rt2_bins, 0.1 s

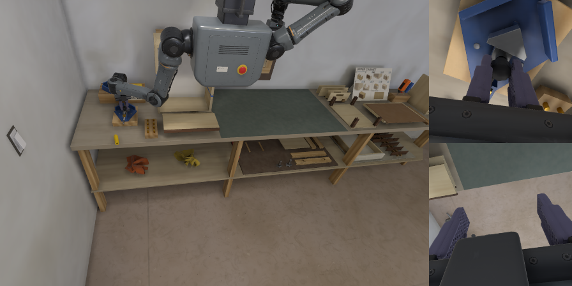R 270 -350 582, 0 0 -100, 0 -100 0, 94. L 347 535 95, 0 1 -100, 25 -97 -1, 25. Base. Camera -1044 349 1043, 70 -24 -67, -22 -97 12

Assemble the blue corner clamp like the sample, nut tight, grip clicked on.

0 128 128 128 128 128 128 0 128 128 128 128 128 128 141 128 128 128
